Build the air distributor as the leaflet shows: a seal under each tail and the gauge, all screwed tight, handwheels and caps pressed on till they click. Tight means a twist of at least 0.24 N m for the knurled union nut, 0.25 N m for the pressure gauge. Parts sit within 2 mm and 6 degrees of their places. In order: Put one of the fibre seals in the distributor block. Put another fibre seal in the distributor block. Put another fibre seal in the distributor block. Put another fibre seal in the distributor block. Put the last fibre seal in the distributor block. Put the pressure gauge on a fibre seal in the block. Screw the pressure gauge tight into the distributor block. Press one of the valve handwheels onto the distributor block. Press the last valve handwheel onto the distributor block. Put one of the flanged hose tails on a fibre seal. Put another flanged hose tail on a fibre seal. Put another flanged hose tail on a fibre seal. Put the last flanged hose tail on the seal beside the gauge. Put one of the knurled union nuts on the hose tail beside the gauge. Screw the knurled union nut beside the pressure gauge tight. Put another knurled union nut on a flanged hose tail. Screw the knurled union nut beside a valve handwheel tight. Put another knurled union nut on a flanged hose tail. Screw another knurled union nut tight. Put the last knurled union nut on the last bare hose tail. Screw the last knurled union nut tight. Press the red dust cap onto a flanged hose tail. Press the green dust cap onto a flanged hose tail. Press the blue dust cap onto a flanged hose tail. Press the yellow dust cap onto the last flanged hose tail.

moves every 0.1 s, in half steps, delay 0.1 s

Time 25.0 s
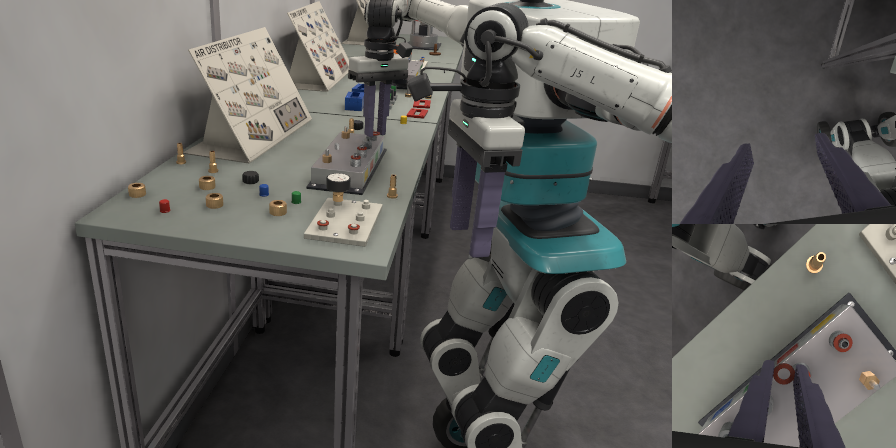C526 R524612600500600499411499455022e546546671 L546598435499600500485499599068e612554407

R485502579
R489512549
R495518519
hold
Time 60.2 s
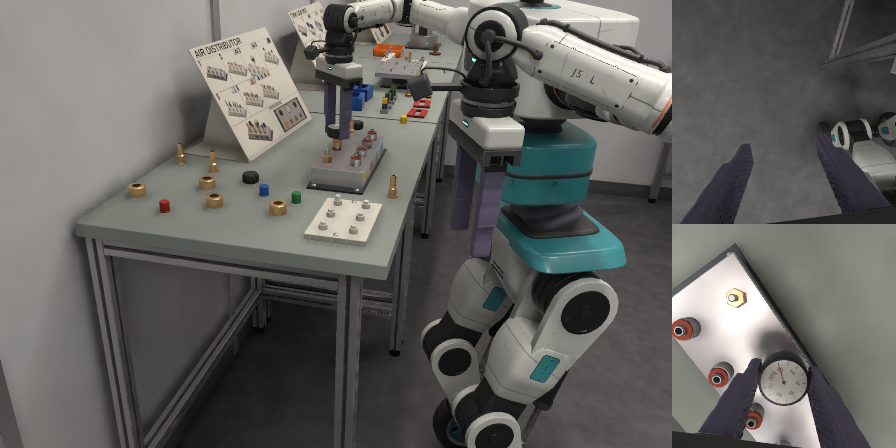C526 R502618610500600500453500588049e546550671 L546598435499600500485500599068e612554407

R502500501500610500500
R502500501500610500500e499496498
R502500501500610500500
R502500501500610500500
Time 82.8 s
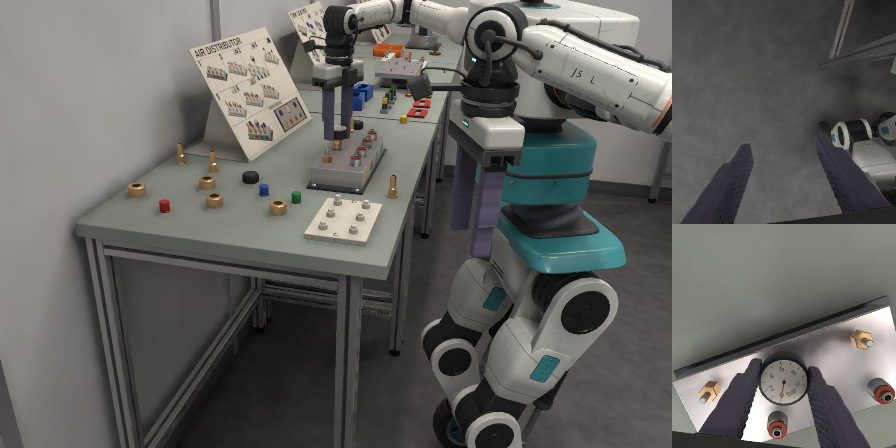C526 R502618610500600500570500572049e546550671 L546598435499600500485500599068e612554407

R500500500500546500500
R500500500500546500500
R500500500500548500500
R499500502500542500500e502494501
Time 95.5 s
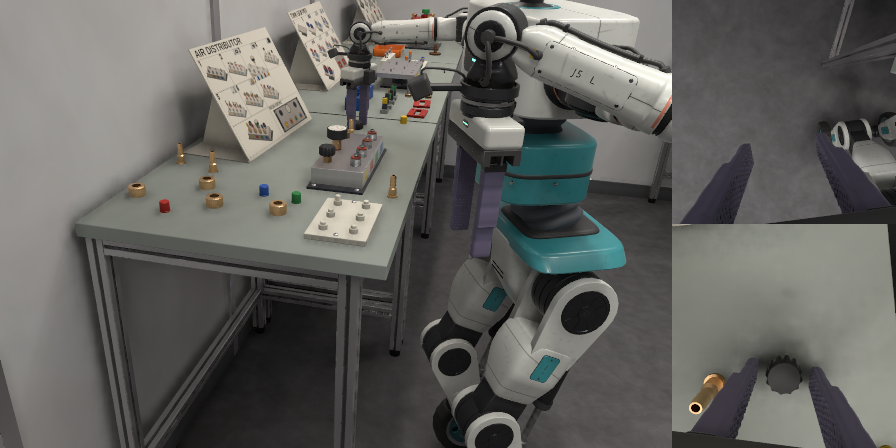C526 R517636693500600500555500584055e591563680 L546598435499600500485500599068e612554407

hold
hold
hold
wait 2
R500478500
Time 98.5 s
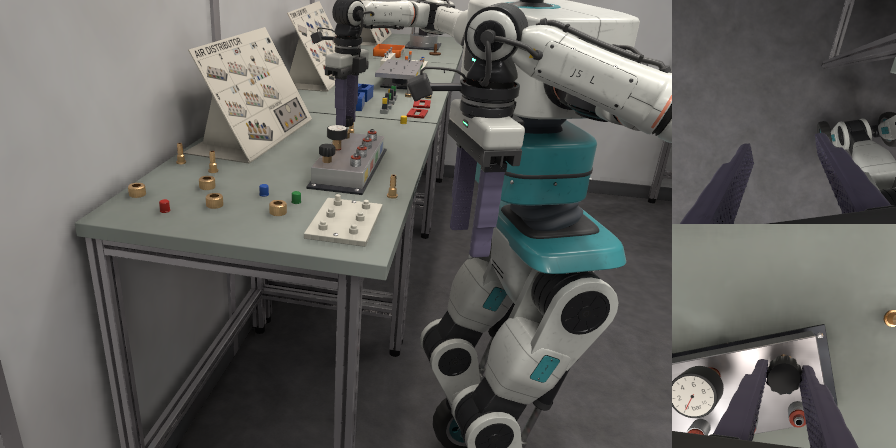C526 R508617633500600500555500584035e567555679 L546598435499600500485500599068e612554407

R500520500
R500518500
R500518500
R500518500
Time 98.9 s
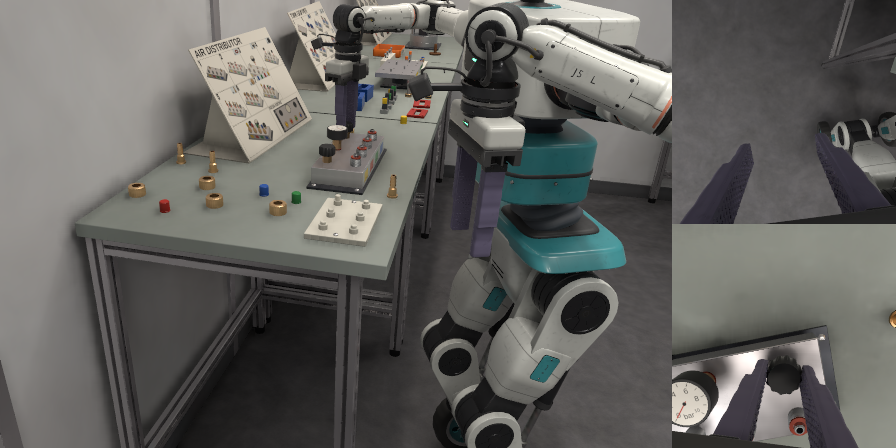C526 R508620633500600500555500584035e567556679 L546598435499600500485500599068e612554407

hold
R498516499500500500500
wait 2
R498510499
R498504499500500500517
hold
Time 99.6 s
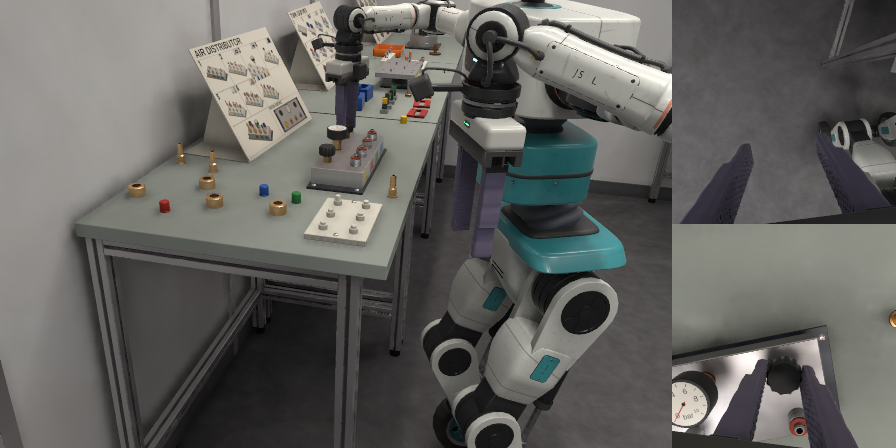C526 R508620633500600500555500583035e567556679 L546598435499600500485500599068e612554407

hold
hold
R499496502
R500480500
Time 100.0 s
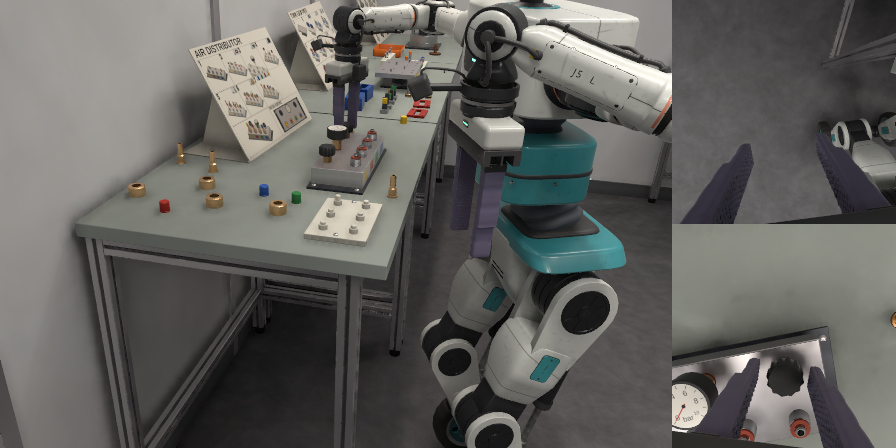C526 R508621633500600500555500583052e567556679 L546598435500600500485500599068e612554407

R501462504500500500480
R503446519
R505442541
R510468569
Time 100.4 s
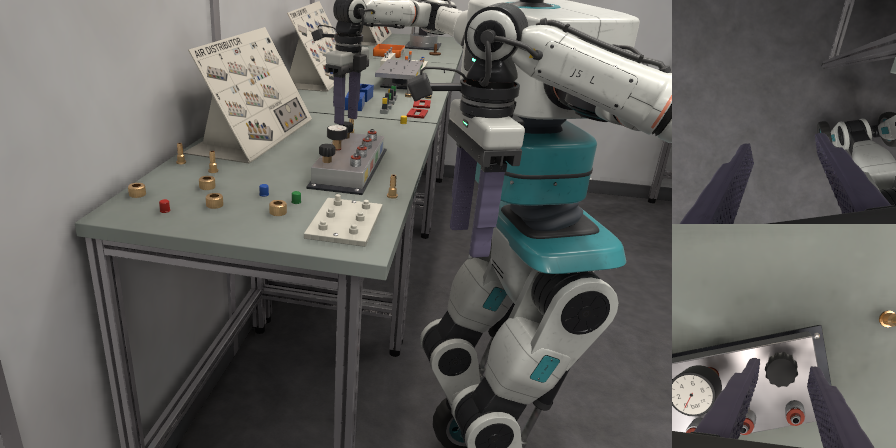C526 R508613635499600500555500583048e568555679 L546598435499600500485500599068e612554407

R513500590e553522504
R515520597501502498500e553526502
R514530595e548522500
R512532592e544518499
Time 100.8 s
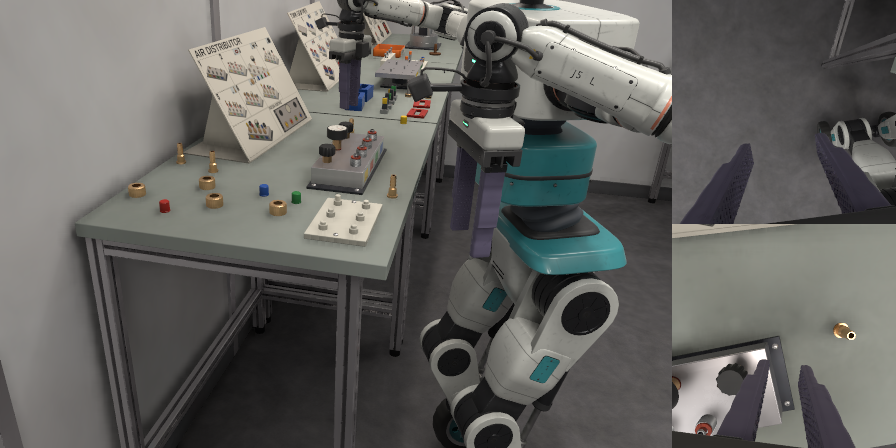C526 R510611653500600500556500583032e578559681 L546598435500600500485500599068e612555407

R512532586
R509524567
R507514543
R502506521
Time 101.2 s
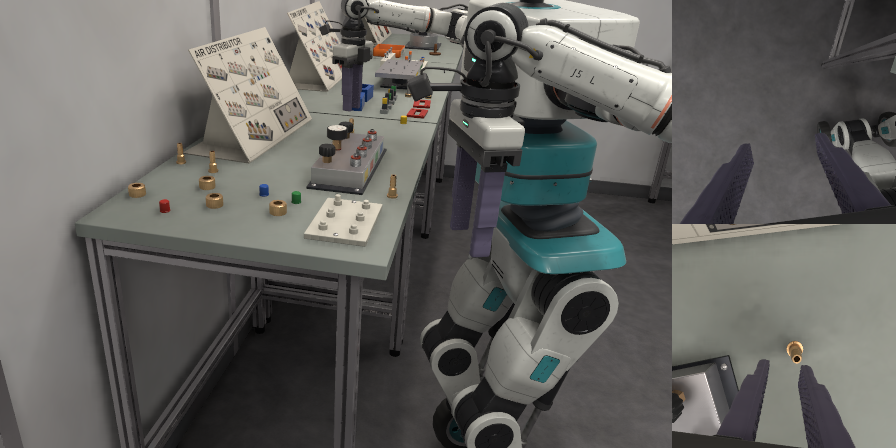C526 R512617671500600499556500583032e586562680 L546598435499600500485500599068e612554407

R500502506
hold
R500500500
R500502500
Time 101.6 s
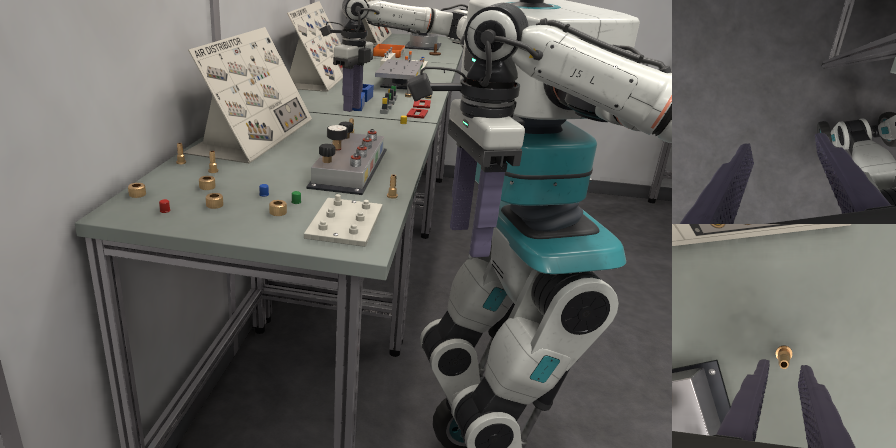C526 R513618674500600500556500583032e587562680 L546598435499600500485500599068e612554407

R500512500
R500522500499500502500
R500530500
R500534500
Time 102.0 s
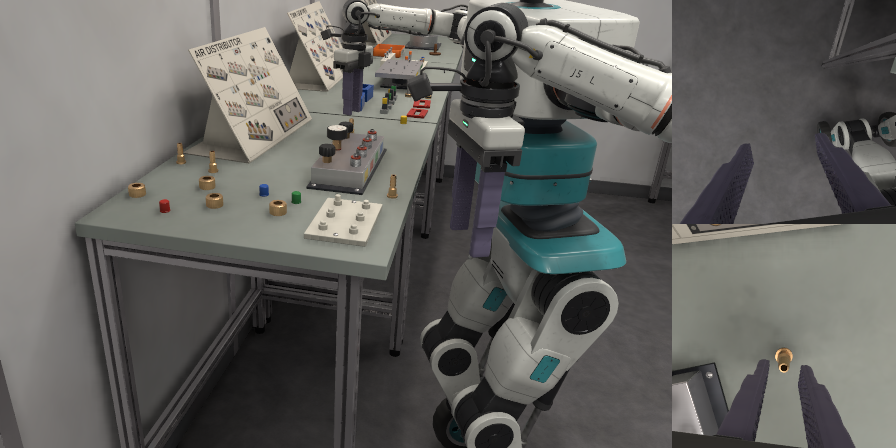C526 R513622674499600500556500583032e587562680 L546598435499600500485500599068e612554407

R501536498
R500534500
R500528500
R500522500
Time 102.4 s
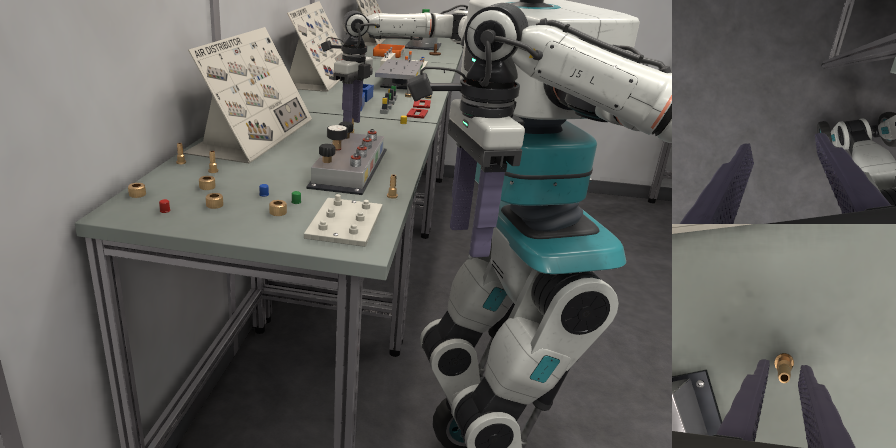C526 R513629674500600500556500583032e588562680 L546598435499600500485500599068e612554407

hold
hold
R500500500
R500500500500500500474
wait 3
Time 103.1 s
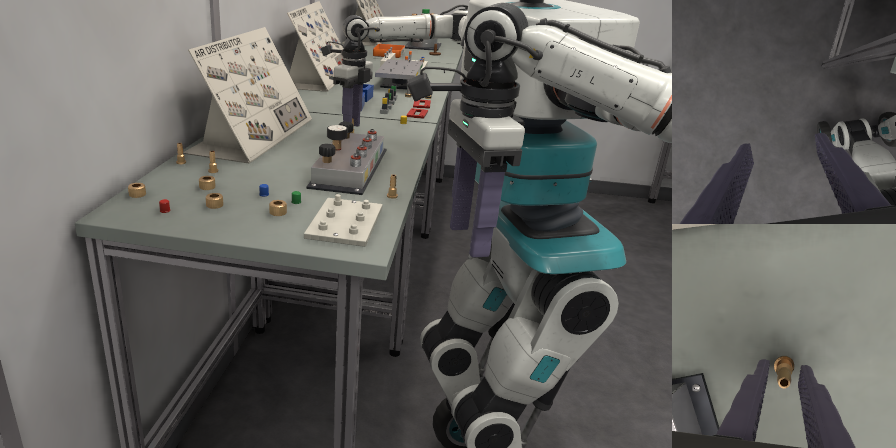C526 R513631674499600500556500583032e588562680 L546598435499600500485500599068e612554407

hold
hold
hold
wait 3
R501484498
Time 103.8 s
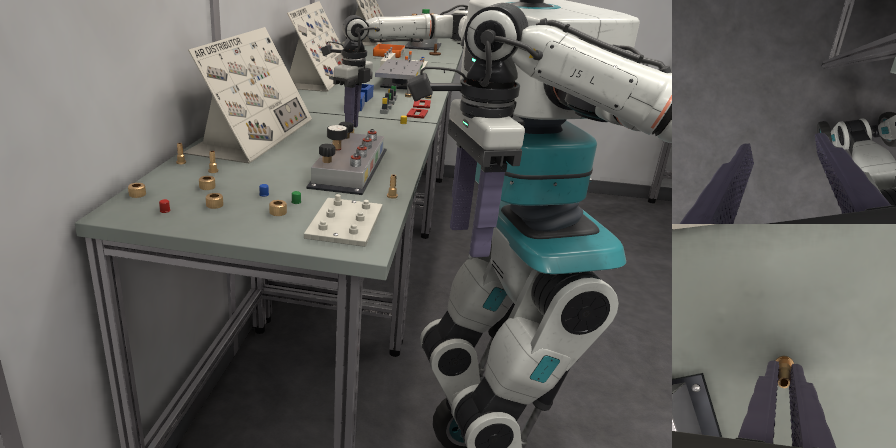C526 R513631674499600500556500583013e588562680 L546598435499600500485500599068e612554407

R503464490501500498500
R509450467e498506499
R514446442e498506499
R518448426e500506500
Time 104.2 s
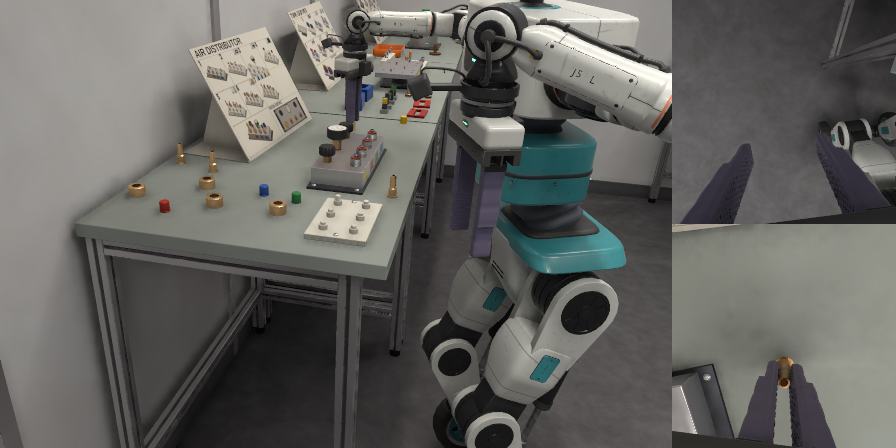C526 R514625671500600500556500583013e588562680 L546598435499600500485500599068e612554407

R522454419
R521458415
R522460413
R522462411
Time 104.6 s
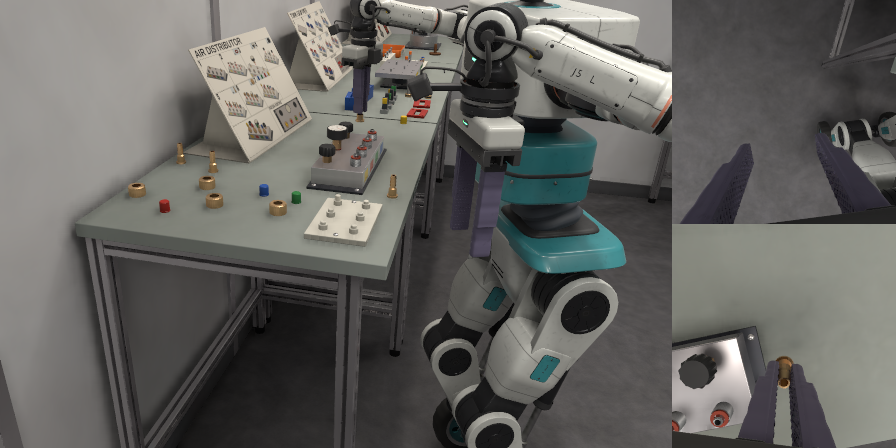C526 R518614654500600501556499583013e587562680 L546598435500600500485500599068e612554407

R522466413
R519476422
R515488436
R509502461
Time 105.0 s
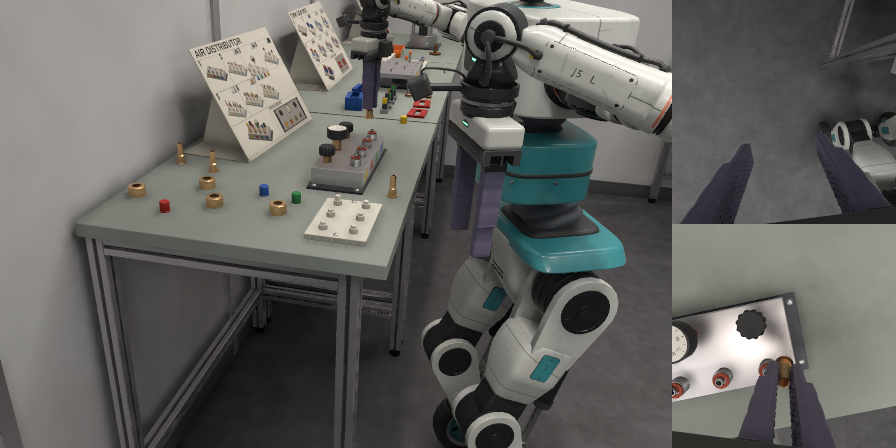C526 R523607636500600501556499583013e580559681 L546598435500600500485500599068e612554407

R504512485
hold
R500504500
hold
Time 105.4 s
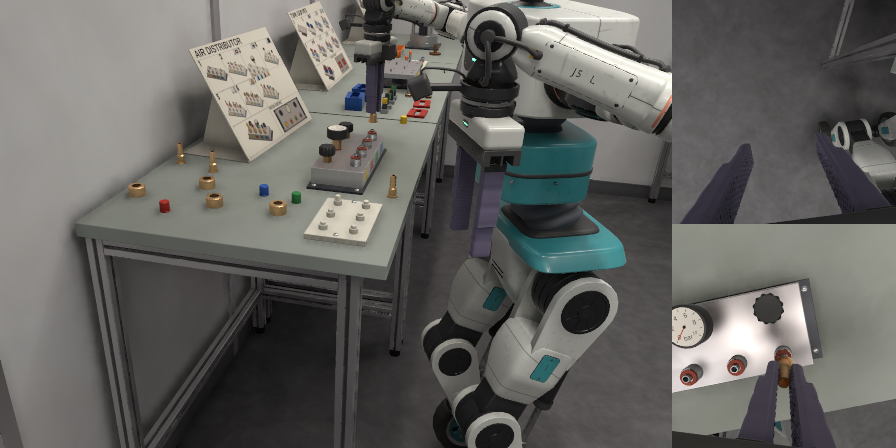C526 R525608630500600500556500583013e578558681 L546598435499600500485500599068e612554407

hold
R498510499
R498520499
R500522500
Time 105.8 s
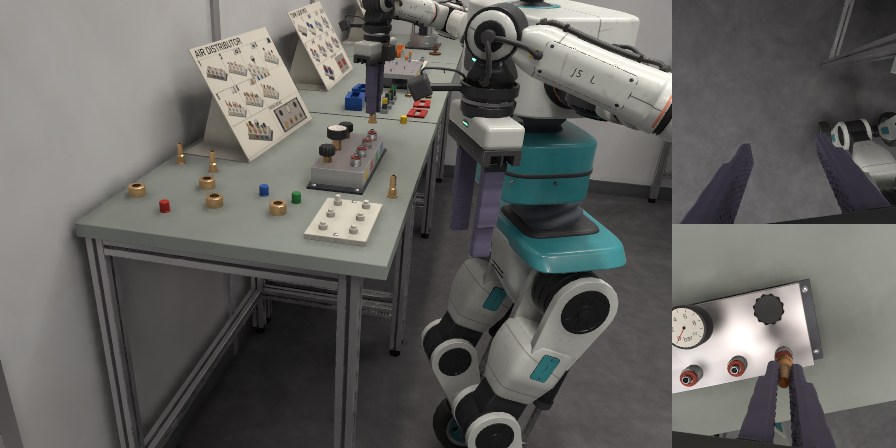C526 R525609630500600500556500583013e578558681 L546598435499600500485500599068e612554407

R500520500e506510500
R501518498
R500512500
R500508500
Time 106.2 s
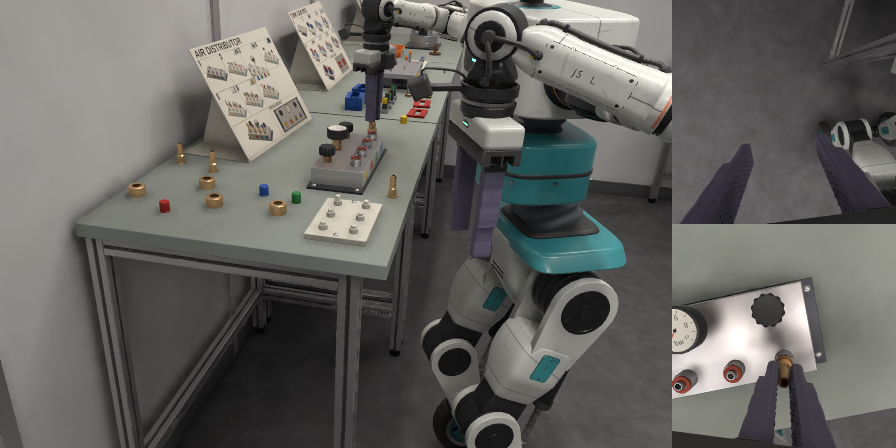C526 R525614630500600500556500583013e578559681 L546598435499600500485500599068e612554407

R500502500
hold
hold
R500500500500500500515
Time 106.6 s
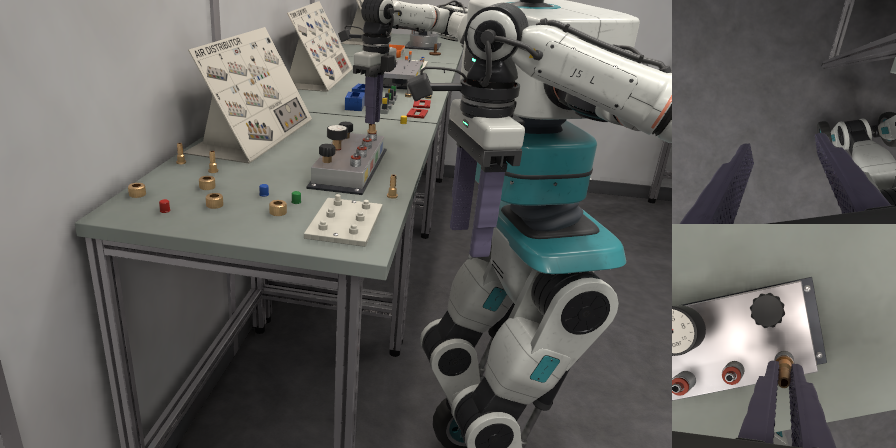C526 R525615630500600500556500583013e579559681 L546598435499600500485500599068e612554407

hold
hold
hold
hold
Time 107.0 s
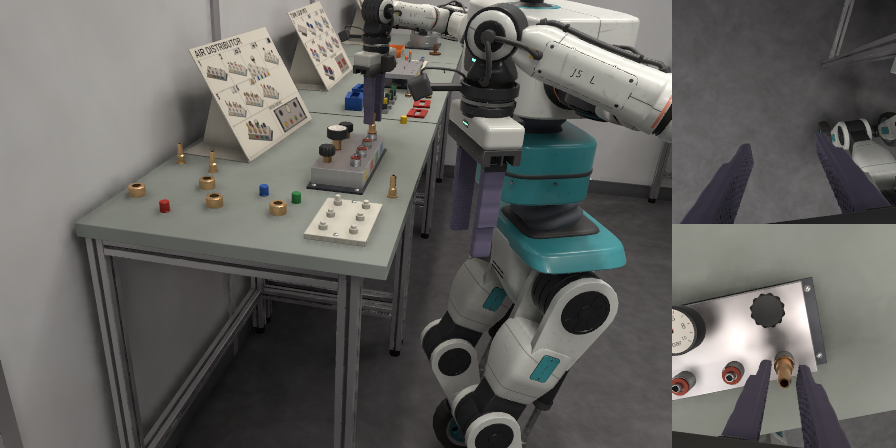C526 R525615630500600500556500583028e579559681 L546598435499600500485500599068e612554407

hold
R500490500
R500474500
R499454496500496500504
R497434489500490500500
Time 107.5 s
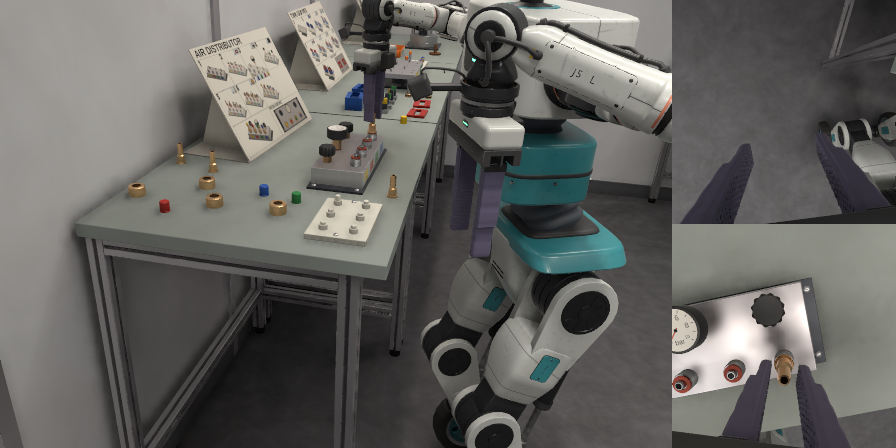C526 R525612630500600500556500583028e578559681 L546598435499600500485500599068e612554407

R491440464500482500500
R483466433500472500500
R478496413501468498500
R480518407501470498500
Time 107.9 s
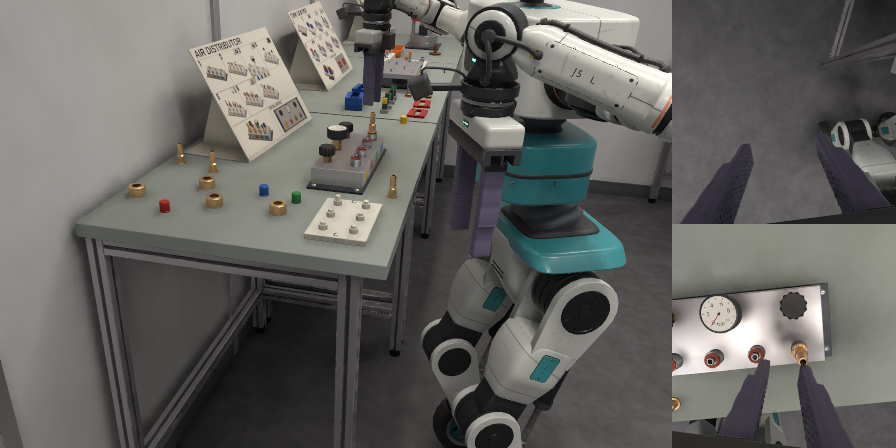C526 R523600622499600500544500590032e567554679 L546598435499600500485500599068e612554407

R488528406498474499500e414462466
R497532404498474501500e417466461
R507530406498474501500
R517532407498476499500
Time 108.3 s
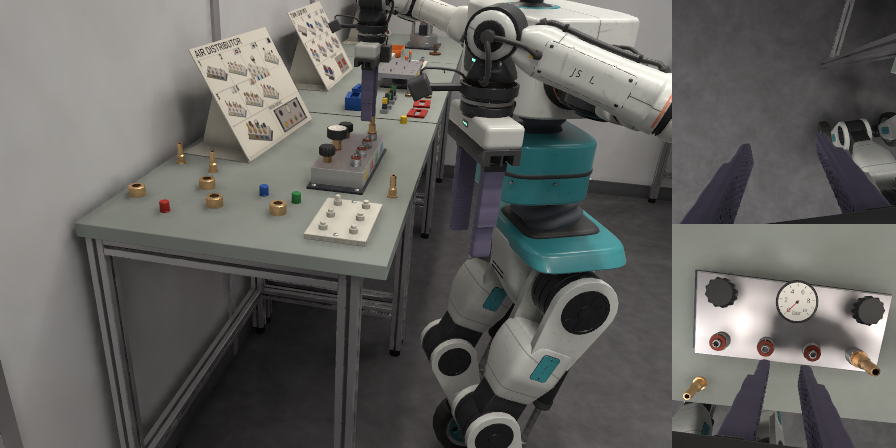C526 R521606599500600501521499598032e542544668 L546598435499600500485500599068e612554407

R523532407498476499500
R527532408498476501500
R532532411498476501500
R535530416498476499500
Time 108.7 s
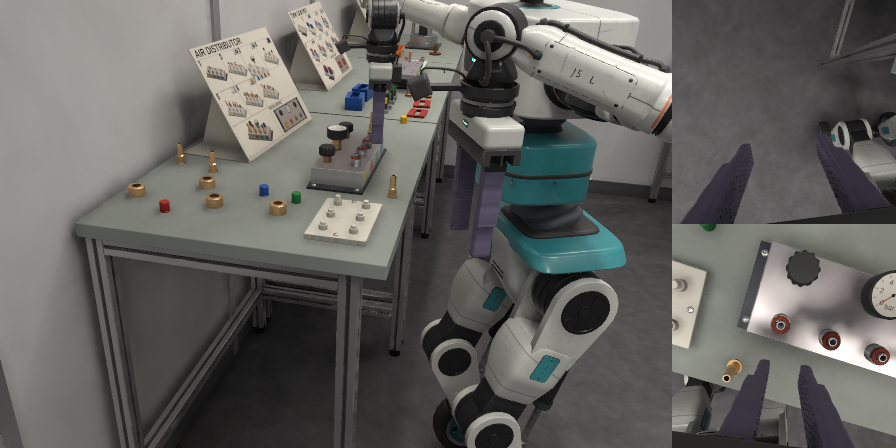C526 R526612581500600501505499600032e527542656 L546598435500600500485500599068e612554407

R531526430498480499500e446494423
R522518448498486499500
R514510471
R505504489498498499500
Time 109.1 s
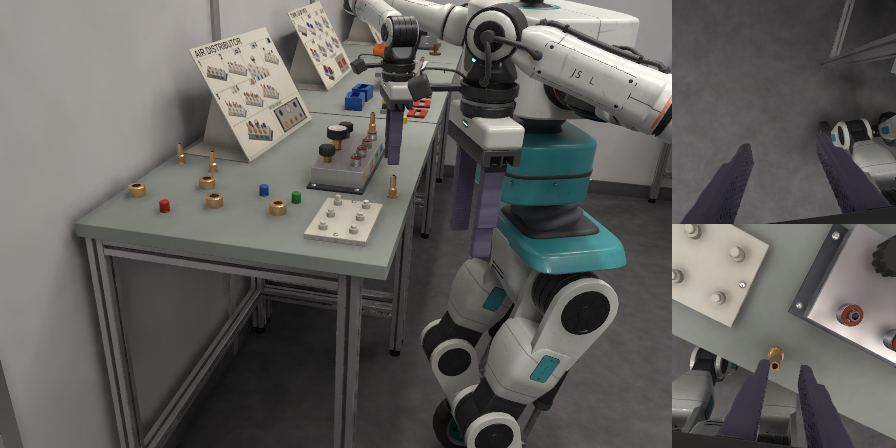C526 R532618566500600501490499599032e515541638 L546598435500600500485500599068e612554407

hold
R500500500
hold
R500506500
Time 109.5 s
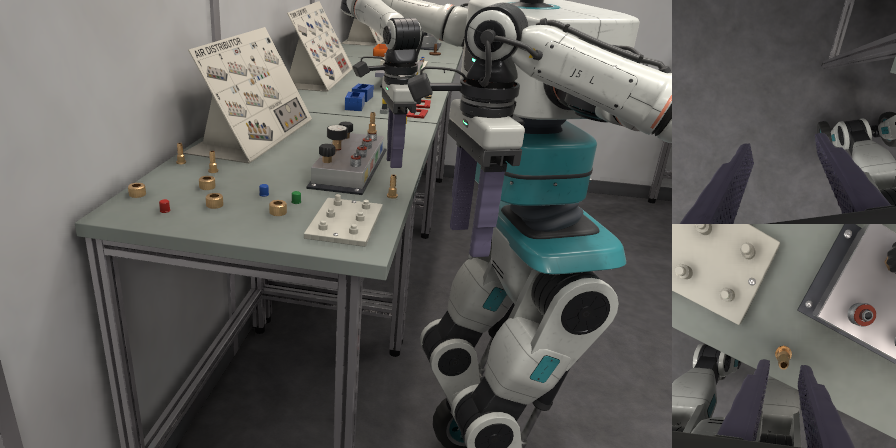C526 R533618565500600501489499599032e514541637 L546598435499600500485500599068e612554407

R500516500498500501500
R502526501
R502534501
R500536500
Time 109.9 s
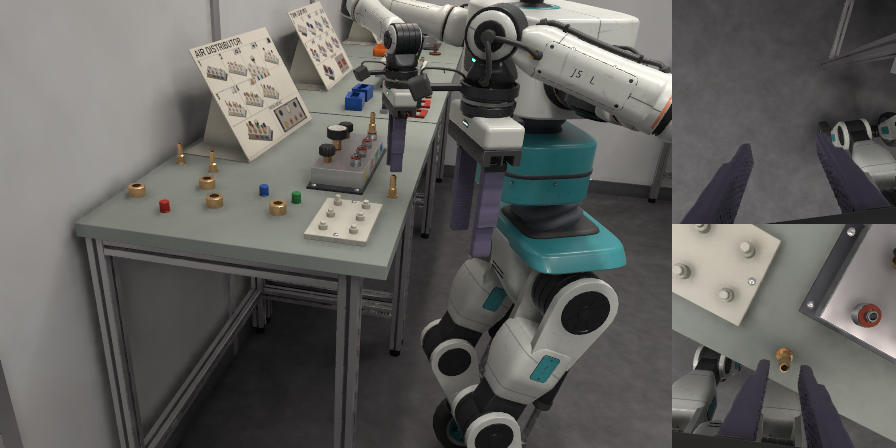C526 R533622565500600499489501599032e514543637 L546598435499600500485500599068e612554407

R498534499
R498530499
R500526500
R502516501
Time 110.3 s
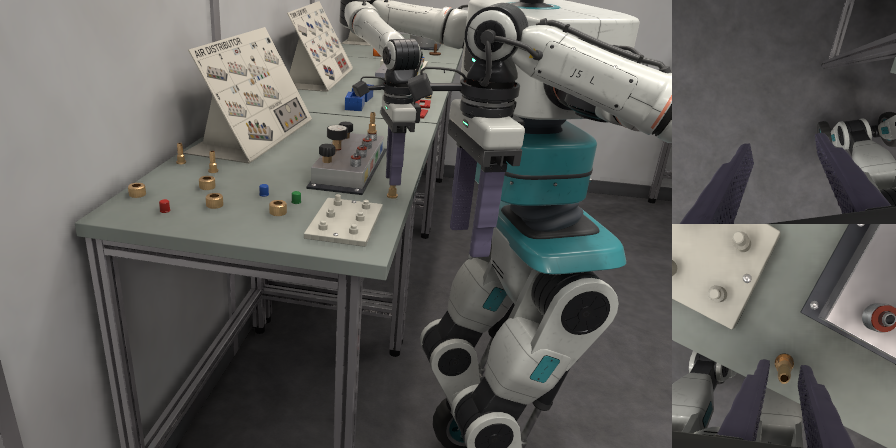C526 R533629565500600500489500599032e513548636 L546598435499600500485500599068e612554407

R502506501
hold
hold
R500500500500500500475
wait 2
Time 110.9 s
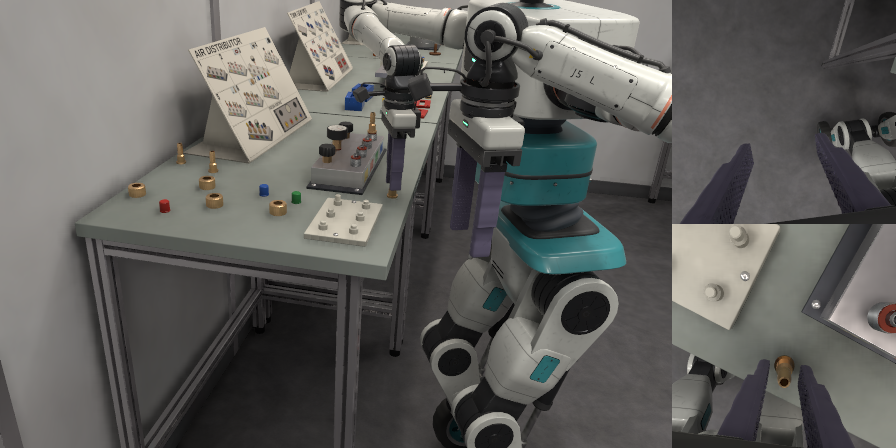C526 R534631565500600499489501599032e513549636 L546598435499600500485500599068e612554407

hold
hold
hold
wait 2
R497480503
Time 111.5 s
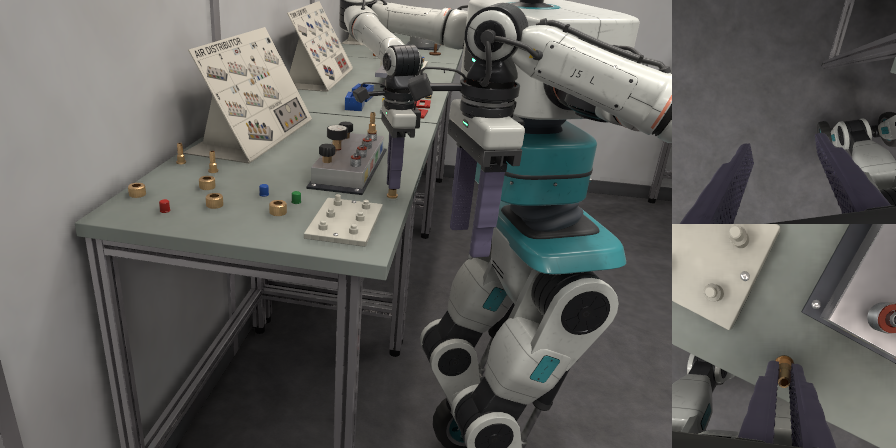C526 R534631565500600499489501599013e513549636 L546598435499600500485500599068e612554407

R492456508
R475436522
R457428538502500499500
R443428551e546468560
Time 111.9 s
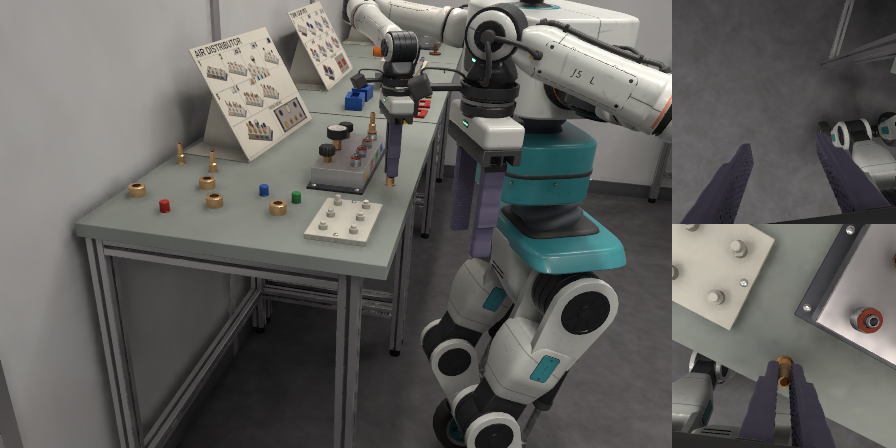C526 R529621568500600499489501599013e518543644 L546598435499600500485500599068e612554407

R437434556
R440446552
R448462546
R465488530
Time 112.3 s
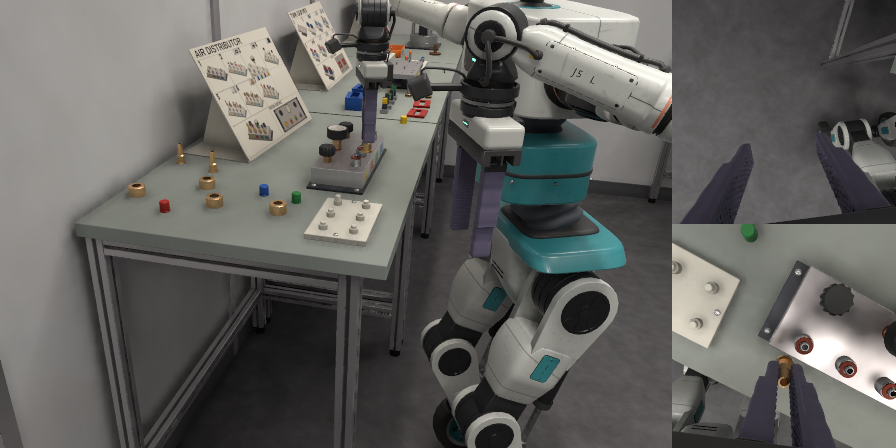C526 R518609578501600500489500599013e526540653 L546598435499600500485500599068e612554407

R486510513
R497512503
hold
hold
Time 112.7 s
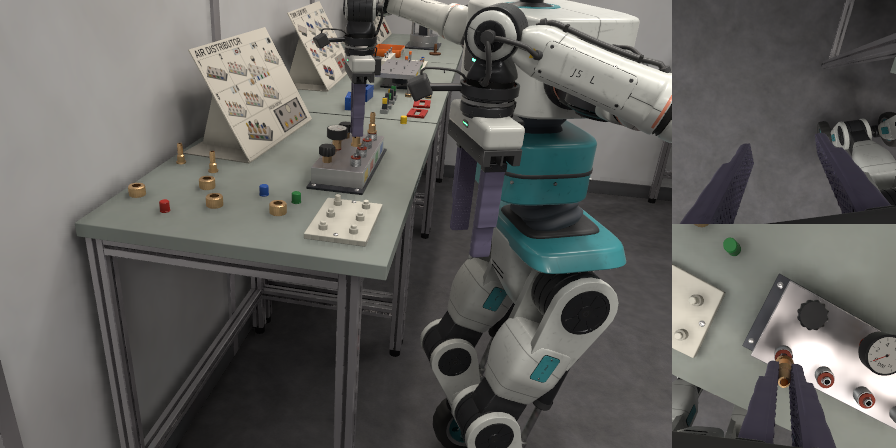C526 R513608582500600500489500599013e528541656 L546598435499600500485500599068e612554407

R501512498
R501522498
R500524500
R500520500
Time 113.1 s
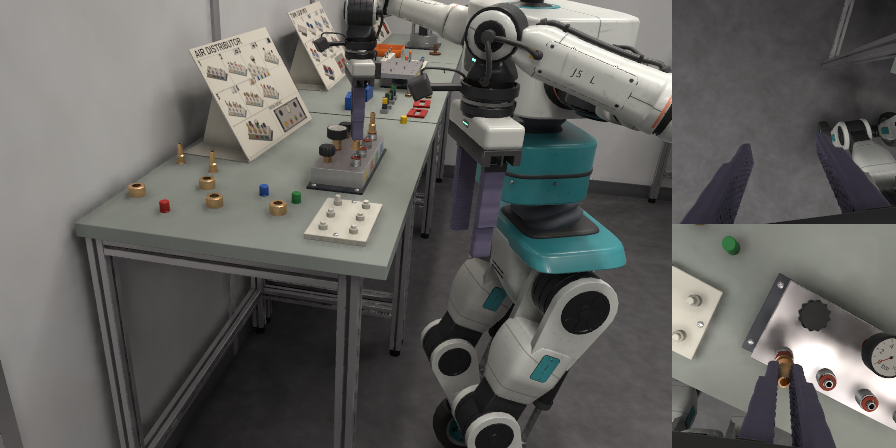C526 R513610582500600500489500599013e527542656 L546598435499600500485500599068e612554407

R502518501
R500514500
R500508500
hold
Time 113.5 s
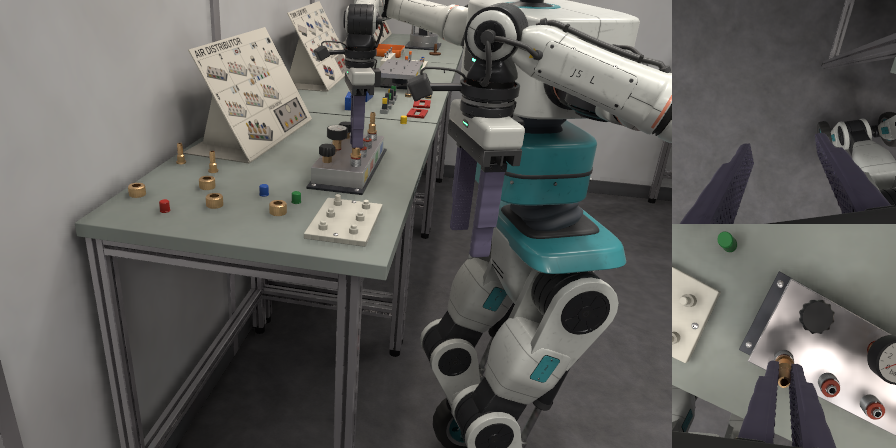C526 R513615582500600500489500599013e527544656 L546598435499600500485500599068e612554407

hold
R500502500500500500516
hold
hold
hold
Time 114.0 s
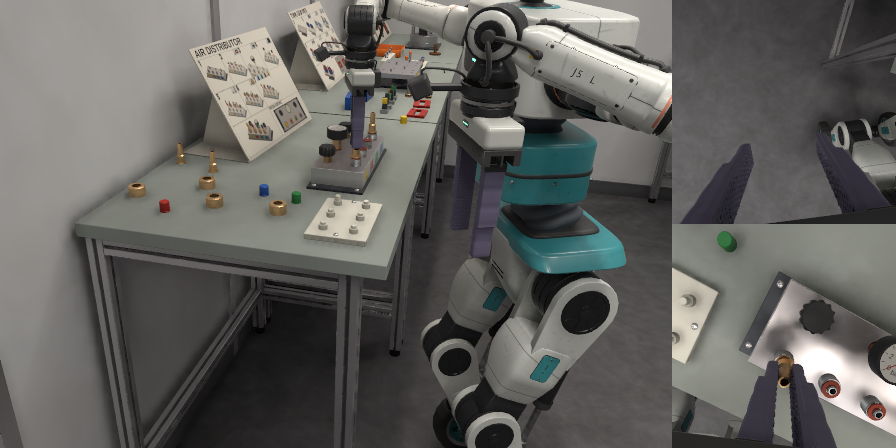C526 R513615582500600500489500599024e527544656 L546598435499600500485500599068e612554407

hold
hold
R500490500
R500472500
R500456508500500500511
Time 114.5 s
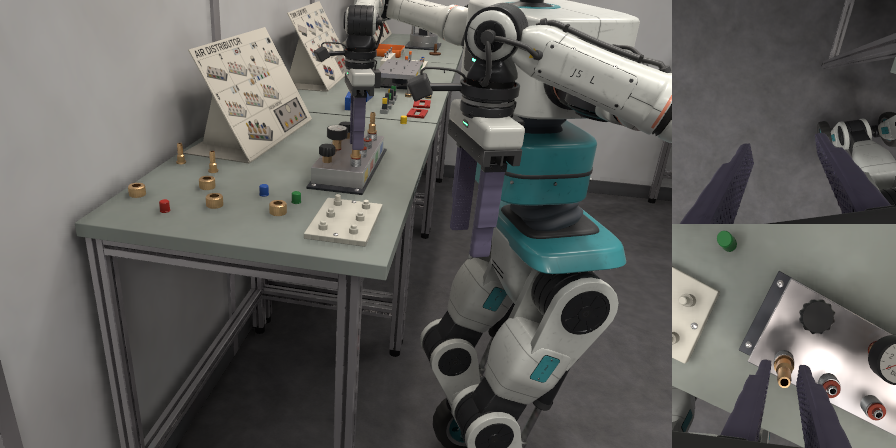C526 R513614582500600500489500599029e527544656 L546598435499600500485500599068e612554407

R502446523
R503450549e544488537
R504464576e566502555
R506478593
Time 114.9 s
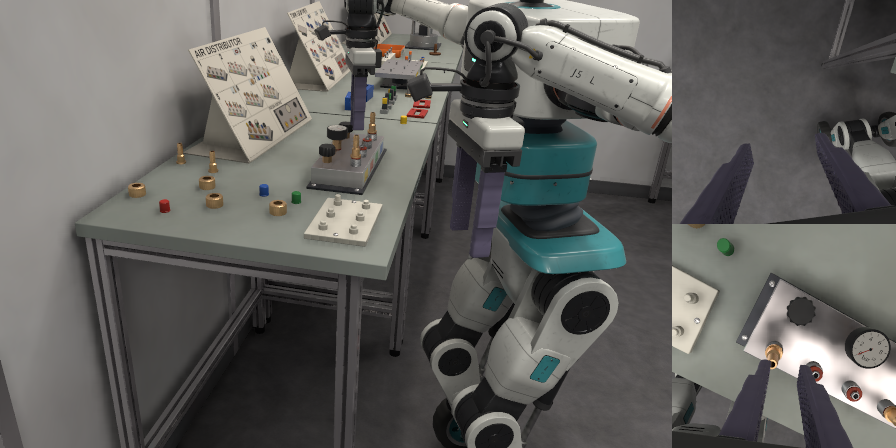C526 R513604588500600500489500599040e532541660 L546598435500600500485500599068e612554407

R507488597
R507492597
R505494597
R505494597
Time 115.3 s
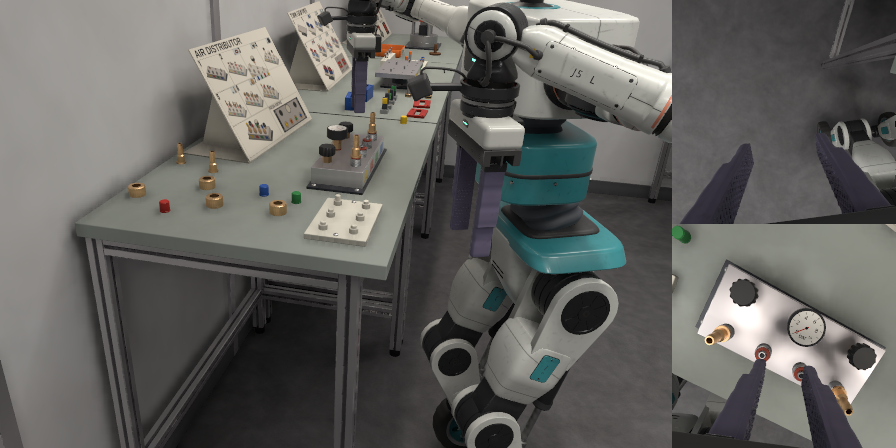C526 R514600609500600500489500599040e550547673 L546598435499600500485499599068e612554407

R505494595
R505496580
R503498557
R499498533
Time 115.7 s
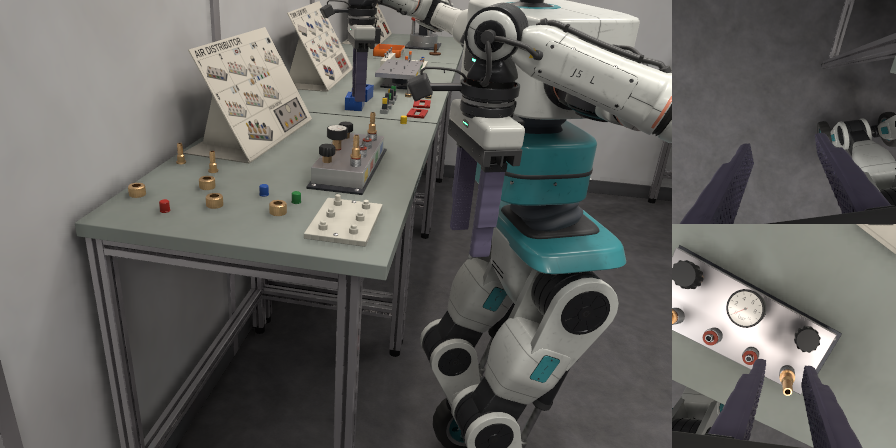C526 R515599630500600499489501599040e568555679 L546598435499600500485500599068e612554407

R499500512
hold
R500500500500500500500
hold
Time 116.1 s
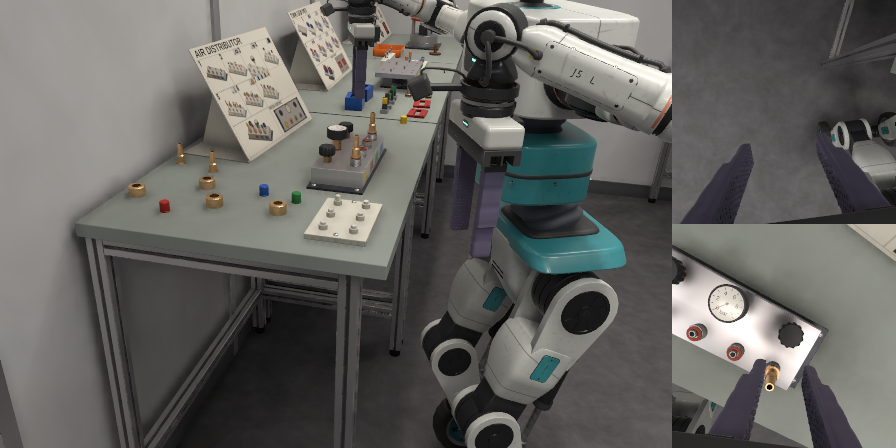C526 R515599633500600500489500599040e569555679 L546598435499600500485500599068e612554407

R500500500
B500500496
B500500486
B500500471
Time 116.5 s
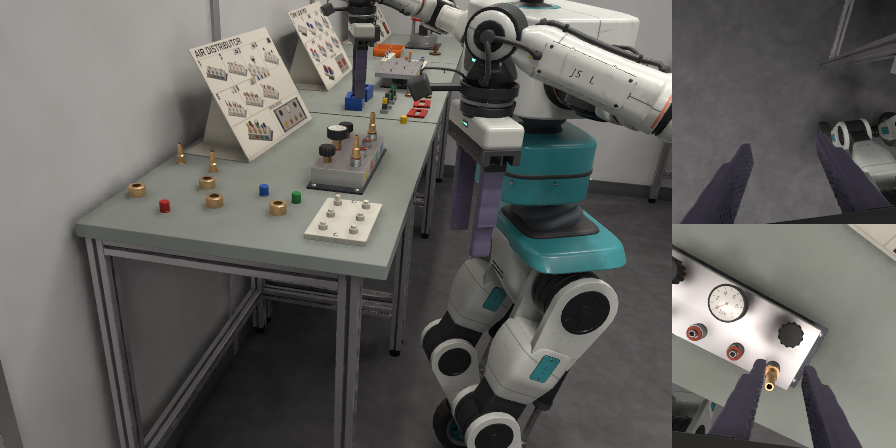C526 R515598633500600500490500599040e569555680 L546598435499600500485500599068e611554407

R501500502 L499500502 B500500457
B500500445
R502500501 L498500501 B500500436
B500500431
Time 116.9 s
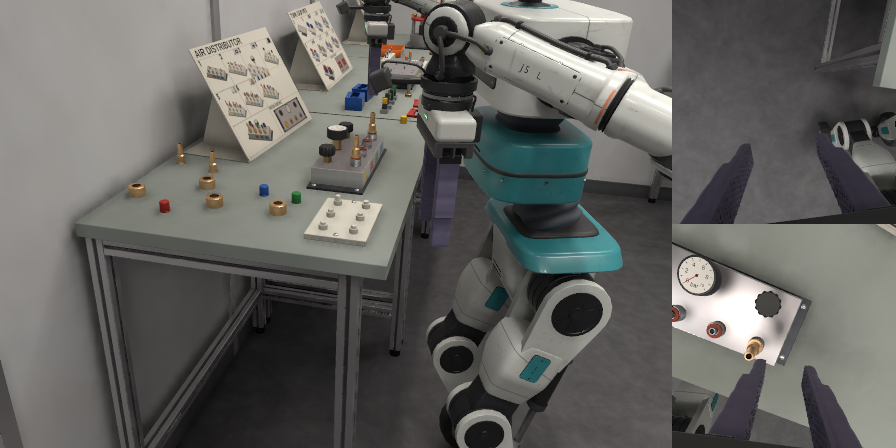C526 R527598643500600500502500600040e586555683 L532598443500600500497500600068e594554407

B500500430
B500500431
B500500437
B500500446
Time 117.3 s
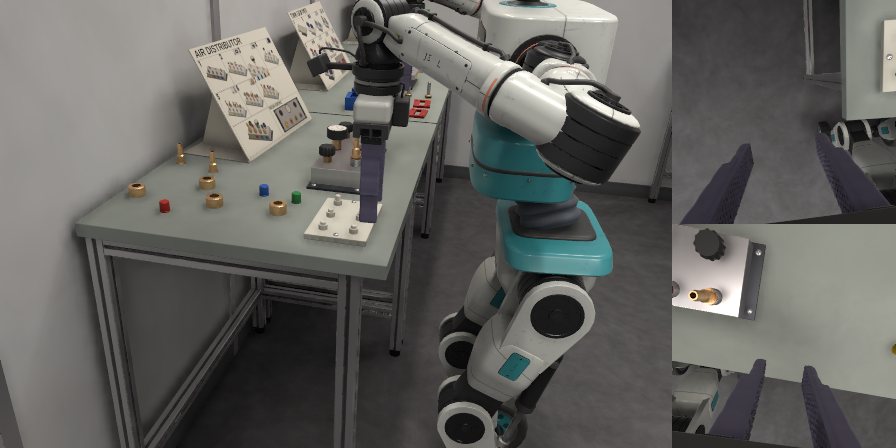C526 R550598658500600500523500597040e616555684 L512598461500600500519500598068e565554413

B500500457
L501500498500500500500 B500500470
B500500486
R498500499 L502500499 B506500497
